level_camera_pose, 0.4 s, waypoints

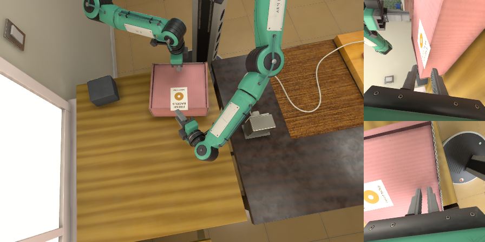R -52 778 521, 2 100 -3, 2 3 100, 12. L -55 788 287, -53 29 80, 0 94 -34, 30. Base. Camera 1782, -5 95 31, 100 5 0
R487694380502600497502503600012 L486697322447529580500594466030 B500500500

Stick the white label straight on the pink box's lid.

R488700381 L486698327447529580500594466024
